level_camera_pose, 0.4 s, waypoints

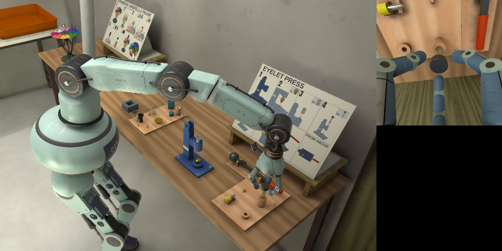R 283 856 821, -1 100 1, 100 1 1, 44, tips 0 -30 147, 26 15 147, -26 15 147. Camera 1689, 1 59 81, 100 -1 0
R571714455499600501600501501044t500500500i500500500m500500500

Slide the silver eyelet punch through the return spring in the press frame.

R571715456499600501600501501034t500505500i495497500m505497500
